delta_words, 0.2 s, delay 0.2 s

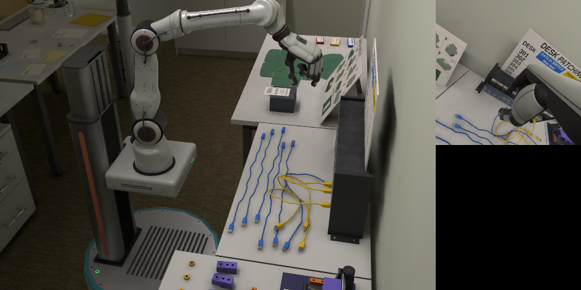R 282 796 1607, 3 100 4, 97 -2 -23, 27, tips 21 33 177, 21 100 178, 9 62 106, -14 57 93, -30 55 84. Base. Camera 1144, -2 55 83, 100 3 0

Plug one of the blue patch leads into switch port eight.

R left 4 down 15 near 5 tipaway 1 cw 6 tipright 1 close 10t500509500i500494500m500499499r500500500l500500500 B500500500
